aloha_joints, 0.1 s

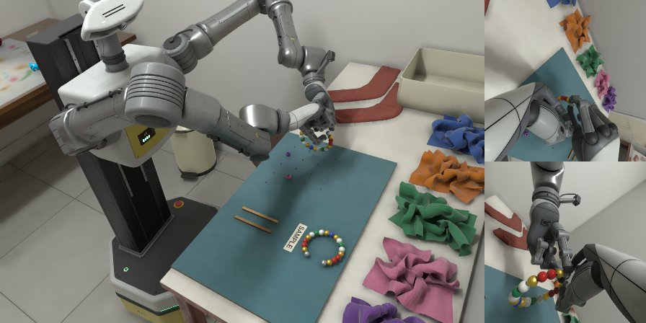R joints 119 34 -127 109 -13 -43 130, 648 132 119, 59 24 -77, 44 71 56, 7, tips 17 34 122, 19 67 124, 7 47 71, -11 44 62. L joints 92 82 -94 125 117 -17 115, 604 138 138, 1 -100 -7, -58 -6 81, 1, tips 17 -38 134, 17 -63 135, 7 -49 68, -11 -47 60. Torso joints 513. Camera 888 -717 786, -41 64 -65, 89 45 -11
[1.604, 1.439, -1.638, 2.187, 2.037, -0.295, 2.005, 0.01, 0.017, -0.038, 0.134, 0.017, -0.063, 0.135, 0.007, -0.049, 0.068, -0.011, -0.047, 0.060, 2.077, 0.586, -2.217, 1.908, -0.223, -0.753, 2.269, 0.07, 0.017, 0.034, 0.122, 0.019, 0.067, 0.124, 0.007, 0.047, 0.071, -0.011, 0.044, 0.062, 0.513]

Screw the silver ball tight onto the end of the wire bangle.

[1.603, 1.438, -1.638, 2.187, 2.037, -0.295, 2.003, 0.00, 0.024, -0.054, 0.129, 0.020, -0.046, 0.128, 0.007, -0.049, 0.068, -0.011, -0.047, 0.060, 2.013, 0.662, -2.115, 1.756, -0.544, -0.340, 2.148, 0.08, 0.017, 0.033, 0.122, 0.018, 0.069, 0.124, 0.007, 0.047, 0.077, -0.011, 0.043, 0.067, 0.513]
